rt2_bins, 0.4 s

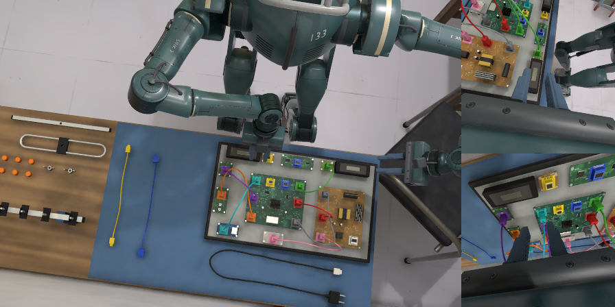R 389 -35 128, 40 -1 -92, 0 100 -1, 29. L 371 308 158, 0 -75 -66, -100 0 -1, 26. Base. Camera 666 -87 1420, -21 -2 -98, -14 99 1

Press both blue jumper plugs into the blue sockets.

0 132 55 133 125 185 131 188 128 128 128 128 128 128 195 128 128 128
